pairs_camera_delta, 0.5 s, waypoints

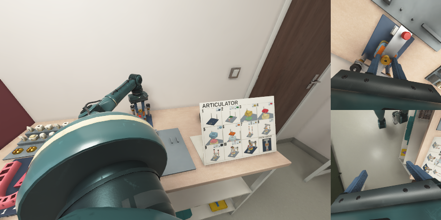R 385 137 44, 0 85 53, -50 -46 73, 110. L -170 2 744, 1 85 53, -86 28 -43, 34. Base. Head 60 32. Camera 512, 0 -85 -53

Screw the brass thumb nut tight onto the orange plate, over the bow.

R: position x=+0 y=+0 z=+0 | L: position x=+0 y=-1 z=-1 rotation rx=-0.5 ry=-51.6 rz=-32.4 | base forward=+0 left=+0 turn_left=+0.0 | head pan=-0.1 tilt=+0.0
